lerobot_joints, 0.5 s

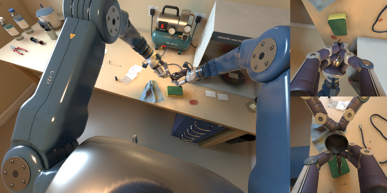R joints 122 -10 84 69 -50 -42, 608 2 116, 6 67 -74, 100 -5 3, 2, tips 0 -9 145, 12 10 145, -12 9 145. L joints 121 0 79 58 -61 144, 610 49 150, -4 -74 -67, 100 1 -7, 0, tips 0 10 145, 12 -5 145, -12 -9 147. Torso joints 690. Camera 143 22 676, 48 16 -86, 32 -95 -1
{"right_j1.pos": 121.6, "right_j2.pos": -10.4, "right_j3.pos": 83.6, "right_j4.pos": 69.2, "right_j5.pos": -50.0, "right_j6.pos": -42.0, "right_grip.pos": 1, "right_thumb_x.pos": 0.0, "right_thumb_y.pos": -9.2, "right_thumb_z.pos": 145.3, "right_index_x.pos": 11.5, "right_index_y.pos": 9.6, "right_index_z.pos": 145.2, "right_middle_x.pos": -11.5, "right_middle_y.pos": 9.3, "right_middle_z.pos": 145.4, "left_j1.pos": 121.2, "left_j2.pos": -0.4, "left_j3.pos": 78.8, "left_j4.pos": 58.0, "left_j5.pos": -61.2, "left_j6.pos": 143.9, "left_grip.pos": 0, "left_thumb_x.pos": 0.0, "left_thumb_y.pos": 9.5, "left_thumb_z.pos": 145.0, "left_index_x.pos": 11.5, "left_index_y.pos": -4.7, "left_index_z.pos": 145.4, "left_middle_x.pos": -11.5, "left_middle_y.pos": -9.4, "left_middle_z.pos": 146.8, "t1.pos": 690.2}

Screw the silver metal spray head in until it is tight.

{"right_j1.pos": 121.6, "right_j2.pos": -10.4, "right_j3.pos": 83.7, "right_j4.pos": 69.2, "right_j5.pos": -50.0, "right_j6.pos": -42.0, "right_grip.pos": 0, "right_thumb_x.pos": 0.0, "right_thumb_y.pos": 23.3, "right_thumb_z.pos": 123.8, "right_index_x.pos": 11.5, "right_index_y.pos": -16.3, "right_index_z.pos": 130.2, "right_middle_x.pos": -11.5, "right_middle_y.pos": -17.4, "right_middle_z.pos": 130.0, "left_j1.pos": 121.2, "left_j2.pos": -0.5, "left_j3.pos": 78.8, "left_j4.pos": 58.0, "left_j5.pos": -61.1, "left_j6.pos": 141.9, "left_grip.pos": 0, "left_thumb_x.pos": 0.0, "left_thumb_y.pos": -1.4, "left_thumb_z.pos": 139.3, "left_index_x.pos": 11.5, "left_index_y.pos": 1.4, "left_index_z.pos": 142.6, "left_middle_x.pos": -11.5, "left_middle_y.pos": 2.6, "left_middle_z.pos": 141.8, "t1.pos": 690.3}
